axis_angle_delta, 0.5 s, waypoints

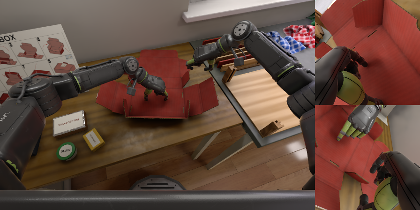R 594 -183 916, 16 2 -99, 6 100 3, 30, tips 16 16 107, 16 78 108, 6 44 74, -10 40 66, -21 39 60. L 506 4 817, 1 -1 -100, 1 100 -1, 53, tips 16 2 125, 15 -89 126, 6 -43 73, -10 -40 64, -21 -39 59. Base. Head 0 57. Camera 91 0 1409, 54 0 -84, 0 -100 0

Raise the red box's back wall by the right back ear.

right position: 3.9 4.0 -3.5; rotation: -0.75 -0.63 0.17 2.2; gripper: 3.0; thumb: 0.0 0.0 0.0; index: 0.0 0.0 0.0; middle: 0.0 0.0 0.0; ring: 0.0 0.0 0.0; little: 0.0 0.0 0.0
left position: -0.3 0.2 -1.5; rotation: 0.98 0.18 -0.11 1.9; gripper: 5.5; thumb: -0.1 -0.1 0.0; index: 0.0 -0.6 0.0; middle: 0.0 0.0 0.0; ring: 0.0 0.0 0.0; little: 0.0 0.0 0.0
base: 0.0 0.0 0.0
